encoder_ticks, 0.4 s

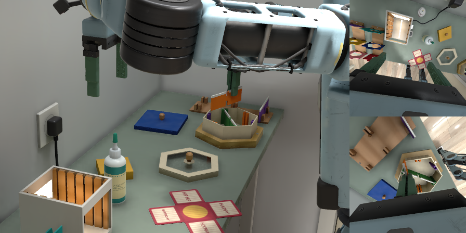R joints 24 61 -22 108 63 -96 142, 364 -425 117, 0 0 -100, -90 43 0, 3. L joints 103 42 -86 99 96 -97 58, 455 213 324, 0 0 -100, 0 -100 0, 110. Torso joints 519. Base. Camera 12 1142 661, 30 -88 -37, -94 -33 4
2317,2745,1801,3281,2766,954,3662,3,3218,2530,1069,3178,3138,942,2703,110,519,0,0,2048

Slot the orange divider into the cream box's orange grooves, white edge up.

2265,2741,1810,3359,2752,955,3785,0,3219,2529,1069,3178,3138,942,2703,110,519,0,0,2048
